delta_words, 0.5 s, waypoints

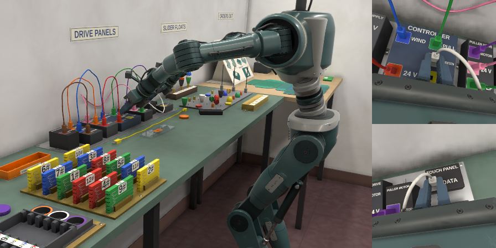R -150 424 1888, -64 71 30, 43 0 90, 13. L -232 422 1630, -64 71 30, 42 0 91, 13. Base. Camera 1282, 1 28 96, 100 -4 0

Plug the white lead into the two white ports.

R down 31 tipnear 1 tipright 2 close 13 L down 29 tipnear 1 tipright 1 close 13 B500500500
